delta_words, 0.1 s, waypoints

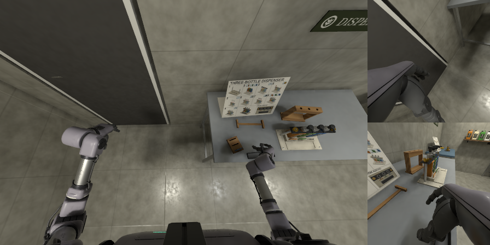R 518 841 151, -7 87 49, 100 5 6, 41, tips 15 8 124, 24 84 126, 5 43 74, -11 40 66, -27 37 60. L -410 677 166, -22 95 -23, -24 -28 -93, 96, tips 15 12 123, 26 -105 124, 5 -106 125, -16 -106 122, -40 -102 103. Base. Camera 917, 0 93 36, 100 0 0

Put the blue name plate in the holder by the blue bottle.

R left 47 up 6 near 8 tipnear 3 ccw 4 tipright 1 close 1t500501500i500500500m500500499r500500499l500500500 L up 1 away 1 tipaway 0 B500500500
